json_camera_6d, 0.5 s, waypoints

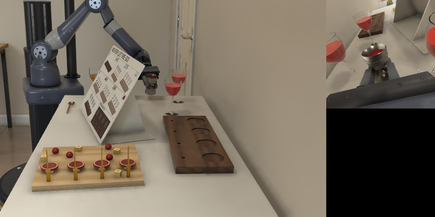R -53 -105 1810, 25 67 -70, -96 7 -28, 29. Base. Camera 1348, 3 -95 -31
{"arm": {"position": [-0.053, -0.105, 1.810], "rotation": [0.141, -0.740, -0.658, -0.958, 0.066, -0.279], "gripper": 0.029}, "base": [0.000, 0.000, 0.000]}

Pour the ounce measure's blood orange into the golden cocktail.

{"arm": {"position": [-0.072, -0.199, 1.776], "rotation": [-0.026, -0.742, -0.670, -0.994, -0.053, 0.098], "gripper": 0.021}, "base": [0.000, 0.000, 0.000]}
